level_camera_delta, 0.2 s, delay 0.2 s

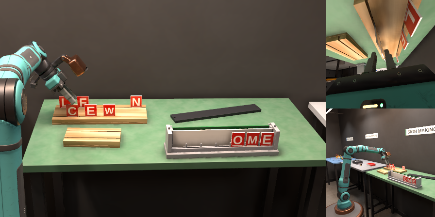R -324 727 1584, 62 79 5, -8 0 100, 24. Base. Camera 826, 1 43 90, 100 -3 0

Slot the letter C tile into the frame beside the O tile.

R500530500 B500500500
